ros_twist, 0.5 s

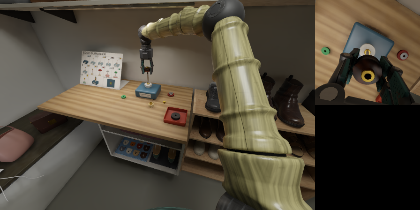R 911 -351 198, -1 -1 -100, -55 -83 1, 45. Head -27 36. Camera 128 -40 503, 72 -36 -59, -45 -89 0

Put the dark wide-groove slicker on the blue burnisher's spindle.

twist: {linear: {x: 0.002, y: 0.003, z: -0.038}, angular: {x: 0.00, y: 0.00, z: 0.00}}
gripper: {position: 0.040}
head: {pan: 0.00, tilt: 0.00}
